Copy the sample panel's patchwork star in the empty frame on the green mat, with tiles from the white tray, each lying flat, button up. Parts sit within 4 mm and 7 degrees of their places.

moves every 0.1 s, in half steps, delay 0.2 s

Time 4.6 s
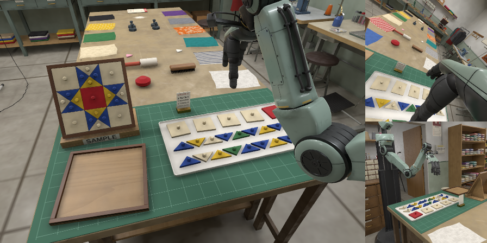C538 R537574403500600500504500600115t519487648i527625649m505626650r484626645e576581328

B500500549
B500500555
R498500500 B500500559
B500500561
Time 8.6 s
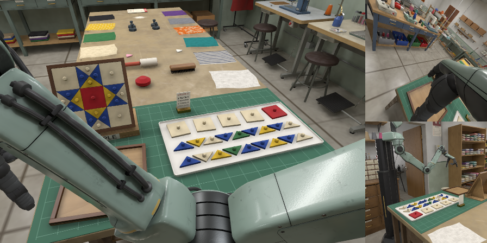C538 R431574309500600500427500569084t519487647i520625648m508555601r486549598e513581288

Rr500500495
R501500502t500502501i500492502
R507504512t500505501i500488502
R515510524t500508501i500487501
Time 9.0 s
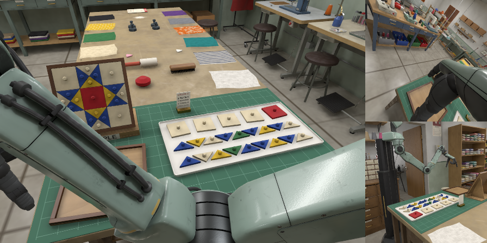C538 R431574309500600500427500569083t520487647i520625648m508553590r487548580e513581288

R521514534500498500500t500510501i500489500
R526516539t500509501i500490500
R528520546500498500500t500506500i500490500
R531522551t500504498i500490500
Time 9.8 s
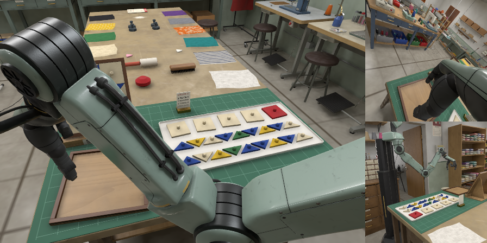C538 R442581326500600500426500567051t519503649i519595650m508553590r487548580e521589297

R538526563t500511500i500495500
R538528563500498498500t500511500i500496500
R540528563500498500500t500511500
R540526565500498500500t500511500
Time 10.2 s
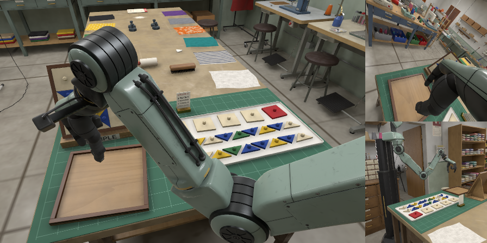C538 R451587340500600500425500566033t520516649i520584650m508552589r487548580e529594304

R540528565500498500500t500502499i500496499
R538526563500498500500t501510498i502487497m500500498r500501498
R540528563500498500500t500501500i500501500m500500501r500501500
R540526563500498500500t500502501i499504501m500500501r500500501
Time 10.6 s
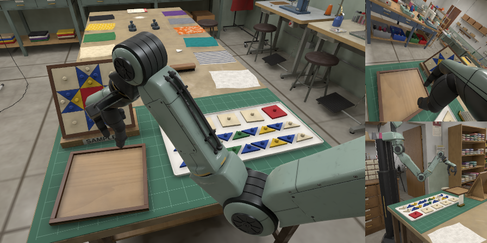C538 R460594355500600500423500564021t519526648i520580650m508552589r487548580e537598311

R540526563500498500500t500503500i499500500m500500501r500499500
R538528565502498500500t501514497i502487497m500500496r500500496
R538528563502498500500t500501500i500502500m499500500r500499500
R540526563500498500500t499496501m500500501r500500502
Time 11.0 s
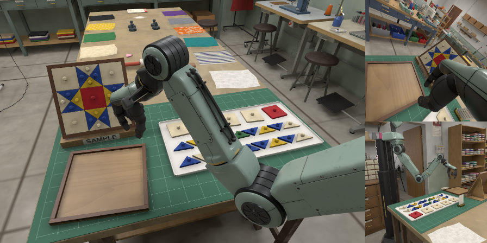C538 R469600369500600500422500563014t520531648i521578649m508552589r487548579e545601316

R540526563500498500500
R540528565500498500500
R540528565500498500500
R538526563502498500500
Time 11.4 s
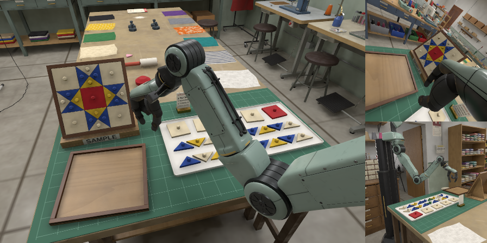C538 R478606383500600500421500561017t519531649i520581650m508552589r487548580e552602321

R538526563502498500500
R540528563500498500500
R538530563500498500500
R537530560502498500500
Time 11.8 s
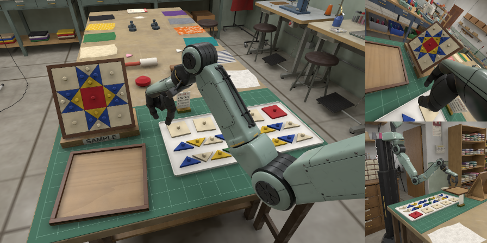C538 R487612397500600499420500560017t519530649i520581650m508552589r487548580e557602326

R536530556502498500500
R531530549502498500500
R527532541
R521534534
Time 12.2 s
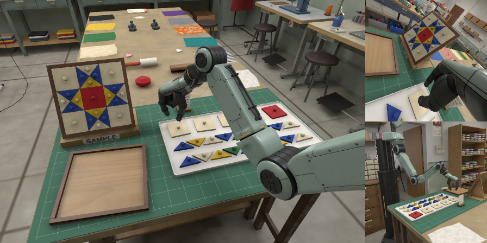C538 R495619411500600499419500558017t519530649i520581650m508552589r487548580e562601331

R512534519
R504534507
R500530500
R500522498
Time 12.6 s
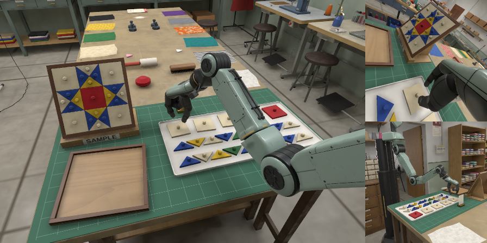C538 R499627417500600500419500558017t519530649i520581650m508552589r487548580e564601333

R500512500500498500500
hold
hold
hold
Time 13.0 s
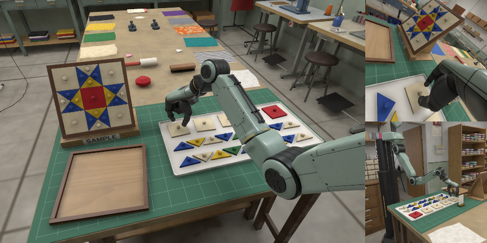C538 R499631417500600500418500557017t519530649i520581650m508552589r487548580e565602332

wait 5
R498508500
R498516500
R500518500
R500518500
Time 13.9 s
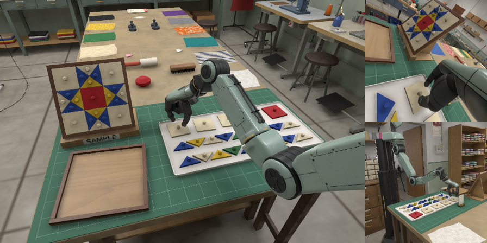C538 R499631417500600500418500557017t519530649i520581650m508552589r487548580e565602332

R500518500
R500514500
R500510500
R500510500
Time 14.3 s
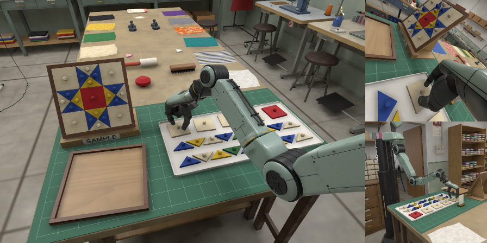C538 R499636417500600500418500557017t519530649i520581650m508552589r487548580e566602331

hold
hold
hold
R500502500t500504500i500499500
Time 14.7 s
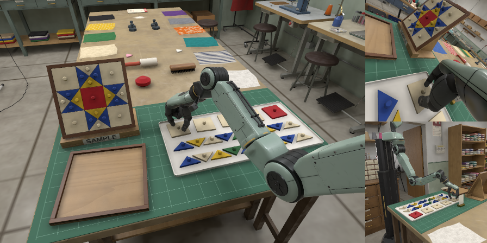C538 R499637417500600500418500557017t519530648i520581650m508552589r487548580e566603331

R500500500t500505500i500497500
R500498500t500505500
Rt500505500i500497500
Rt500504500i500497500
Rt500504500i500497500
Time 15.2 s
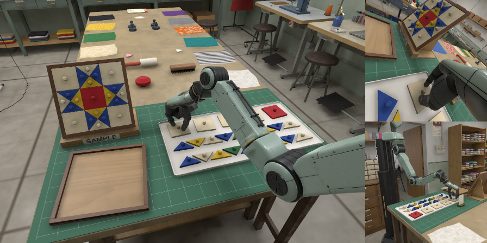C538 R499636417500600500418500557012t519535649i521579650m508552589r487548580e566603331

Rt500504500i500497500
Rt500504500i500497500
Rt500504500i500497500
R500498500t500504500i501497500
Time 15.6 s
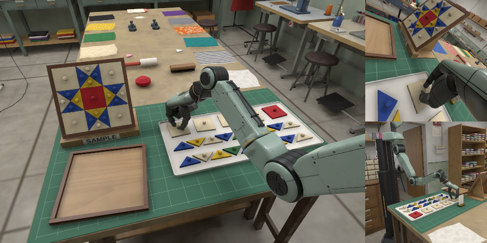C538 R499636417500600500418500557005t520540649i521576650m508552589r487548580e566603331

R500488500t500504500i501496500
R498474500t500500499i499500500
R497458495t500504499i500496499m500500499r500500498
R494450484500502500500t501508497i501493497m500500496r500500496
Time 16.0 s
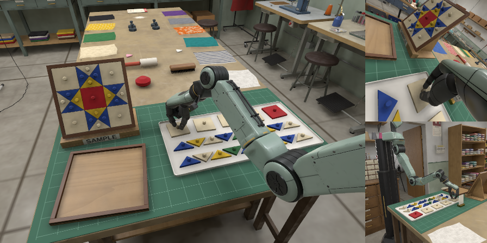C538 R499635417500600500418500557001t520543649i521573650m508552589r487548580e566602331

R482452463500504500500t501509497i502491497
R472462438500504498500m500500496r500500496
R464478419500506498500t501509498m500500496r500500497
R458492410498506500500m500500496r500500497
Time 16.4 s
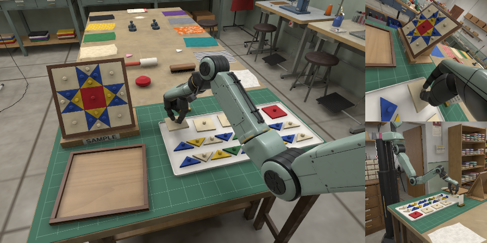C538 R496625413499600500419499559000t520544648i521572649m508553586r487548577e564602330

R457498407498506500500m500500496r500501497
R458500410498506500500
R458500408498506500500m500500496r500501497
R457500407500506500500
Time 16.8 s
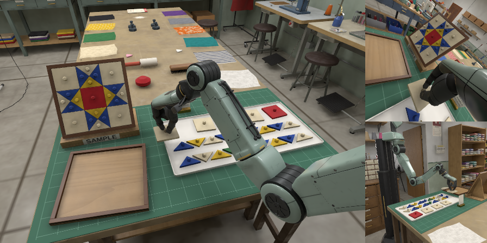C538 R487622393500600500422500563000t520545648i522572650m508553581r487549573e562607320

R457500407500506500500t501508497m500501497r500501497
R457500407498506500500
R457502407498506500500
R458502410500506500500m500501499r500501499
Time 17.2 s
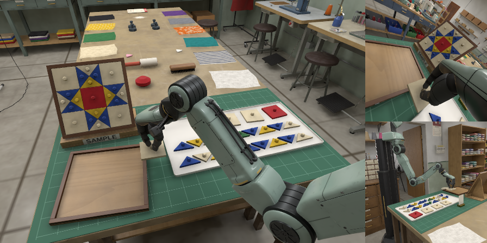C538 R478622373500600501425499566000t520545648i522572650m508553577r487550569e560610309

R461502414500506500500
R463508421498504500500
R471518440498504500500
R481526458
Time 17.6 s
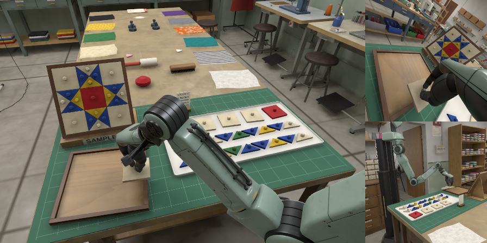C538 R468623353500600501429499570000t520545648i522572650m508554576r487551568e558611301

R491528479
R497526495
R502516500
hold
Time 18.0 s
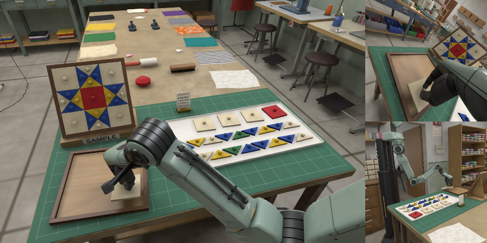C538 R463628343500600500430500572000t520545648i522572650m508555576r487551568e558611297

hold
hold
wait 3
R500510500500498500500
R502518499
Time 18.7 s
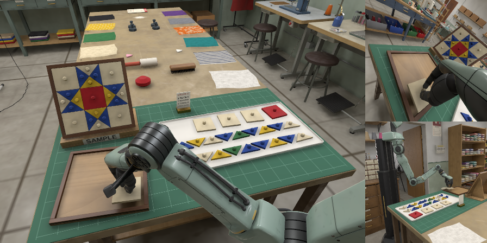C538 R464630343500600500430500571000t520545648i522572650m508555576r487551568e559612296

R502522499500498500500
R500520500
R502514499
R505508497
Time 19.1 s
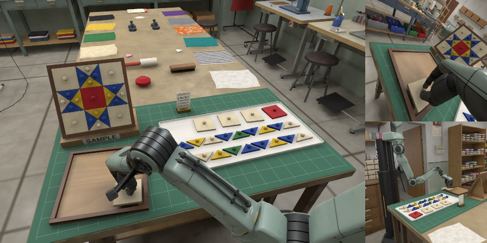C538 R464633343500600500429500570000t520545648i522572650m508555576r487551568e561612296

R505504495
R505502495
R504502499
R502504500
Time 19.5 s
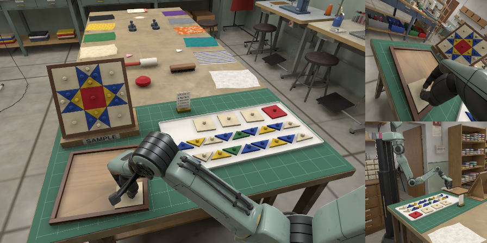C538 R465635342500600500429500570000t520545648i522572650m508555576r487551568e562613295

hold
hold
hold
Rt501504499i500496499
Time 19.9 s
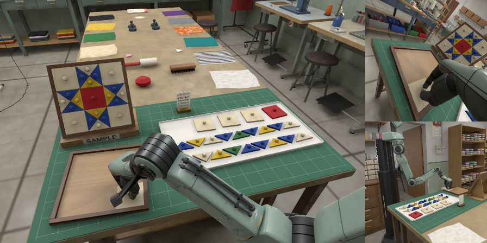C538 R465636342500600500429500570001t520544648i522573650m508555576r487551568e563613295

Rt500499500i500499500
Ri500501500
hold
Rt500499500i500501500
Ri500501500
Rt500496500i499505500
hold
Ri500503500
hold
R500490500
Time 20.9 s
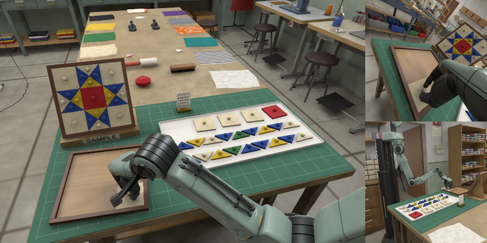C538 R465636342500600500429500570007t520540648i521578650m508555576r487551568e563613295

R500474500
R508460508t500496500i499500500m500499506r500498505
R522456522500498500500m500499507r500499506
R540462538i499499500m500500507r500499506
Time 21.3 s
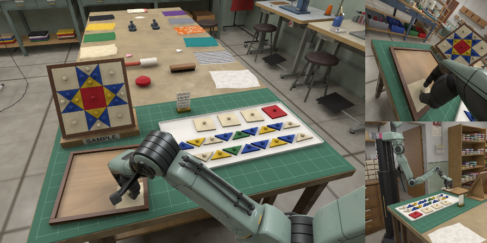C538 R465633342500600500429500570009t520539648i522578650m508555576r487551568e562613295

R559476553500498500500t500498500i500499500m500500503r500499506
R571488564500496500500m500500503r500499506
R574496569500496500500r500499504
R574500569500496500500m500500503
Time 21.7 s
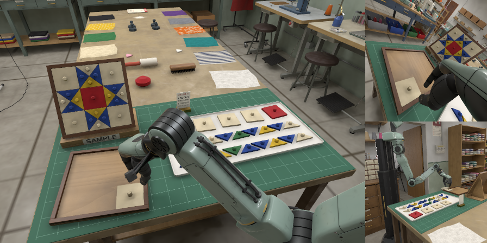C538 R474625350500600500428500569012t519535648i521578650m508554583r487549575e564613298

R574500569500496498500r500500501
R576498570500496498500m499500503
R576500570500496498500
R576502570500496500500
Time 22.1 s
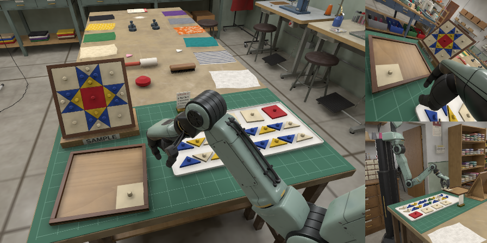C538 R491625365499600500425500567012t519534648i521578650m508553587r487549579e571614301

R574500569500496500500i499500500m500499502
R574500569500496498500
R574500569500496498500
R572502567
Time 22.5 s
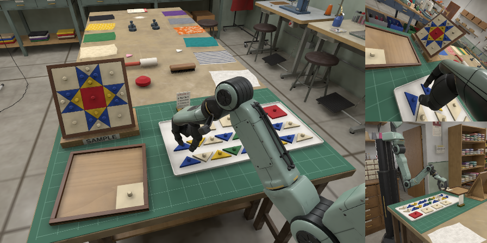C538 R508625381499600500423499564012t519534648i521578650m508553589r487549580e576614306

R567506562500498498500
R556512550
R540524538500498500500
R523530522
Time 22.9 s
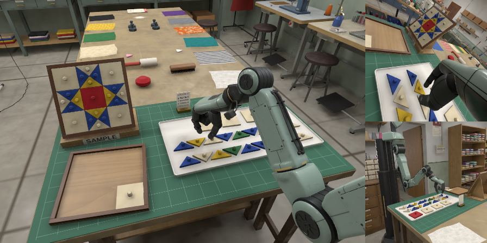C538 R524625395500600500421500562012t519534648i520578650m508552590r487549580e579613313

R510528509502500499500
R502520500502500499500
R499510498
hold
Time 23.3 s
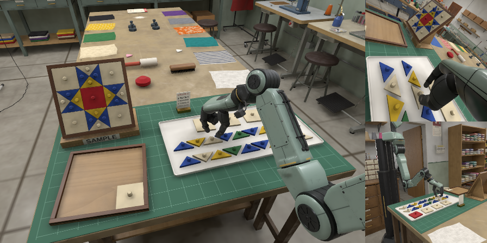C538 R530631401500600500421500561012t519534648i520578650m508552590r487549580e581613314

hold
hold
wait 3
R500510500t500502500i500498500
R500520500t500504500i500496500
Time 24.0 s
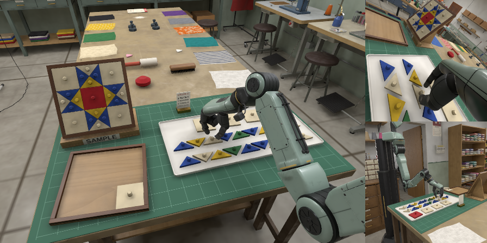C538 R530632401500600500421500561012t519534648i520578650m508552590r487549580e581613313

R500518500
R500512500t500503500i501496500
Rt500503500i501496500
R500502500i500496500
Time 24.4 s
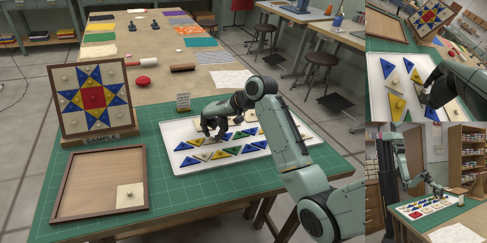C538 R530636401500600500421500561007t519537648i521575650m508552590r487549580e582613312

Rt500503500i500496500
R500498500t500503500i500496500
R500488500t500499500i500499500
R498474500t501504499i501496498m500500498r500500499
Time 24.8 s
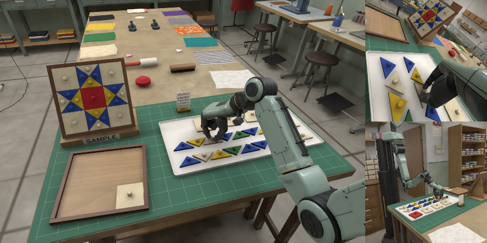C538 R530636401500600500421500561002t520540648i521571650m508552590r487549580e582613311

R495458497t501508498i502492497m500499496r500500496
R486448490t501510497i502492497
R465452473i501492497m500500496r500500496
R443464453498502500500m500500496r500500497
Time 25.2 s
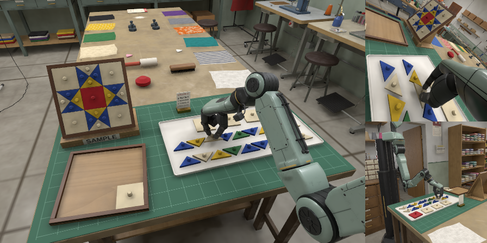C538 R530631400500600500421500561001t520541648i522569650m508552588r487549578e581613313

R428478441m500500496r500500497
R421490436500502500500m500500496r500501497
R419498435500502500500
R421500436500502500500m500500496r500501497
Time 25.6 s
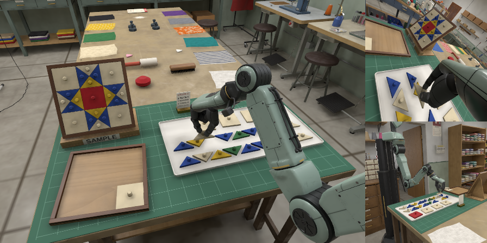C538 R518623391500600500421500562000t520541648i522569649m508552583r487549573e577612312

R419500435
R417500435500502502500m500501497r500501497
R419500435
R419500435500502502500
